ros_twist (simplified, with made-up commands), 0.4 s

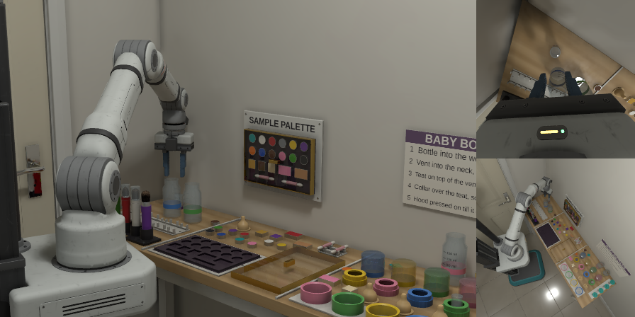R 493 527 125, 1 4 -100, 77 -63 -2, 37. Base. Camera -371 -1378 613, 48 85 -21, 87 -50 0

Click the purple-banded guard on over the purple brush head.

twist: {linear: {x: 0.045, y: 0.053, z: -0.125}, angular: {x: -0.09, y: 0.03, z: -0.48}}
gripper: {position: 0.037}
cmd_vel: {linear: {x: 0.000, y: 0.000}, angular: {z: 0.000}}
